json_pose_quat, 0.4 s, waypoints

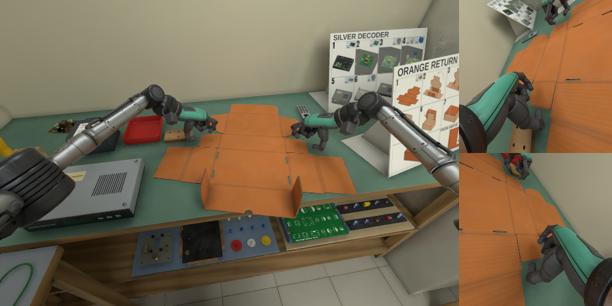R 683 -174 20, 5 11 -99, 58 81 12, 31, tips 16 15 107, 16 78 108, 6 44 75, -10 40 66, -21 39 60. L 685 176 19, 5 -11 -99, -60 79 -12, 31, tips 16 -15 107, 16 -79 108, 6 -43 74, -10 -40 66, -22 -40 60. Base. Head 7 34. Camera 156 11 454, 72 10 -69, 12 -99 -2
{"right": {"position": [0.683, -0.174, 0.020], "rotation": [0.009, 0.304, 0.951, 0.060], "gripper": 0.031, "thumb": [0.016, 0.015, 0.107], "index": [0.016, 0.078, 0.108], "middle": [0.006, 0.044, 0.075], "ring": [-0.010, 0.040, 0.066], "little": [-0.021, 0.039, 0.060]}, "left": {"position": [0.685, 0.176, 0.019], "rotation": [0.006, -0.317, 0.947, -0.062], "gripper": 0.031, "thumb": [0.016, -0.015, 0.107], "index": [0.016, -0.079, 0.108], "middle": [0.006, -0.043, 0.074], "ring": [-0.010, -0.040, 0.066], "little": [-0.022, -0.040, 0.060]}, "base": [0.000, 0.000, 0.000], "head": [0.120, 0.602]}

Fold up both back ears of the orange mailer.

{"right": {"position": [0.690, -0.176, -0.004], "rotation": [0.017, 0.310, 0.949, 0.050], "index": [0.016, 0.078, 0.107], "middle": [0.006, 0.043, 0.075], "ring": [-0.010, 0.040, 0.067]}, "left": {"position": [0.693, 0.177, -0.005], "rotation": [0.013, -0.324, 0.944, -0.054], "thumb": [0.015, -0.015, 0.106], "index": [0.016, -0.078, 0.107], "middle": [0.006, -0.043, 0.075], "ring": [-0.011, -0.040, 0.066], "little": [-0.021, -0.040, 0.060]}, "head": [0.118, 0.601]}
